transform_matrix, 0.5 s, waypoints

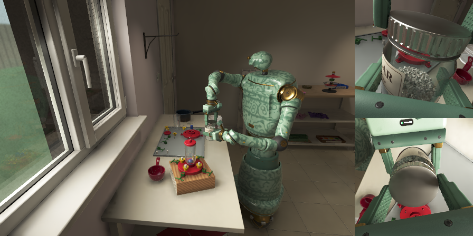R 545 70 1017, 0 0 -100, 96 29 0, 72. L 546 58 942, 17 -96 -21, -99 -17 -1, 78. Base. Camera 1160 1119 1525, -32 -87 -37, -93 36 -4
right matrix: -0.292 0.956 0.005 0.545 0.956 0.292 0.001 0.070 -0.001 0.005 -1.000 1.017; gripper: 0.072
left matrix: 0.029 -0.986 0.165 0.546 -0.206 -0.168 -0.964 0.058 0.978 -0.006 -0.208 0.942; gripper: 0.078
base: 0.000 0.000 0.000

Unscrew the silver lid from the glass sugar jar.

right matrix: -0.293 0.956 -0.005 0.543 0.956 0.293 0.002 0.068 0.004 -0.004 -1.000 1.018; gripper: 0.062
left matrix: 0.030 -0.986 0.166 0.546 -0.209 -0.169 -0.963 0.058 0.977 -0.006 -0.211 0.942; gripper: 0.068
base: -0.016 -0.081 -0.153
